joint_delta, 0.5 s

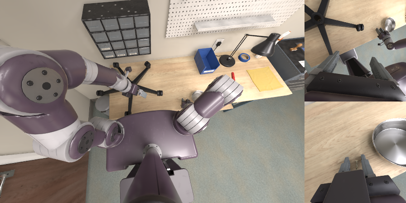R joints 56 60 72 71 -31 -67 -16, 307 -366 19, 72 -21 -67, -28 -96 0, 36. L joints -20 -10 26 136 50 23 123, 275 40 353, 9 -35 -93, -52 -81 26, 94. Torso joints 940. Camera -4 -10 910, 36 -5 -93, -14 -99 0

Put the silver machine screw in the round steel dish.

R508505498496494504498464 L499501499500499500502500
